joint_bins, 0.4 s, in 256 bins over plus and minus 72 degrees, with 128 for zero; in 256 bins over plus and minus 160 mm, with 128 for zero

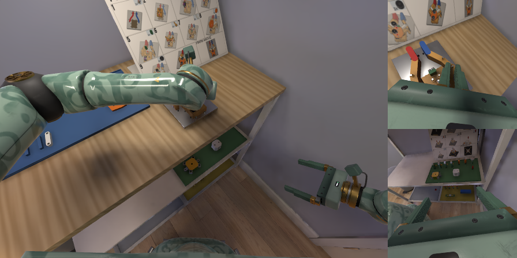R joints -28 57 8 107 134 -40 98, 381 -344 697, 55 65 -52, 77 -64 2, 110. L joints 91 16 -89 104 60 -101 -65, 599 -5 878, 74 -9 -67, -12 -99 0, 12. Torso joints 214. Base. Camera 194 1 1235, 57 1 -82, 2 -100 0

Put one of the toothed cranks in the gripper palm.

128 128 128 128 128 128 128 255 128 128 128 128 128 128 128 62 128 128 128 128
